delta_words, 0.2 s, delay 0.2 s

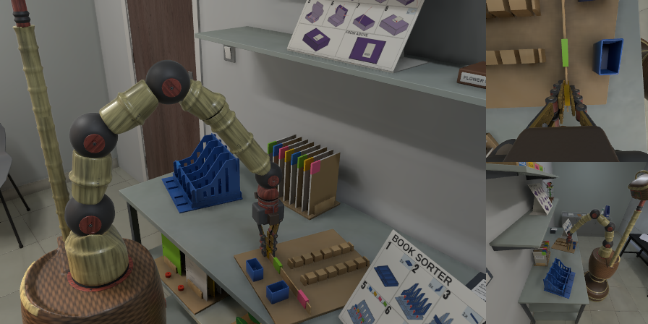R 70 879 1145, 0 100 0, -92 0 -38, 10. Base. Camera 917, 0 44 90, 100 1 0

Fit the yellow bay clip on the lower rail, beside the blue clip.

R up 11 tipaway 0 close 9 B500500500
